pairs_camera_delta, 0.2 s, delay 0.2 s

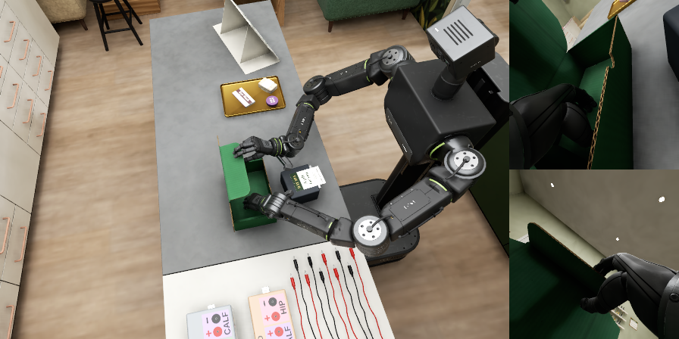R -50 -39 1113, -90 42 13, -32 -40 -86, 41, tips 12 16 105, 21 69 105, 5 69 105, -8 34 55, -19 33 49. L 14 142 1238, 4 50 87, 78 53 -34, 46, tips 12 -11 104, 17 -71 105, 3 -69 105, -11 -70 102, -23 -72 92. Base. Camera 1156, -4 -50 -86

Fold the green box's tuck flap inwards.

R: position x=+7 y=+7 z=+20 rotation rx=+5.5 ry=+14.4 rz=-8.6 grip=-7 thumb thumb_x=+0 thumb_y=+0 thumb_z=+0 index index_x=-1 index_y=-6 index_z=+0 middle middle_x=+0 middle_y=-9 middle_z=+0 ring ring_x=+0 ring_y=+1 ring_z=-1 little little_x=+1 little_y=+0 little_z=+1 | L: position x=+2 y=+8 z=+10 rotation rx=-0.4 ry=+0.5 rz=-0.3 grip=-1 thumb thumb_x=+1 thumb_y=+0 thumb_z=+1 index index_x=+0 index_y=+3 index_z=+0 middle middle_x=+0 middle_y=+1 middle_z=+0 ring ring_x=+0 ring_y=+0 ring_z=+0 little little_x=+0 little_y=+1 little_z=+0
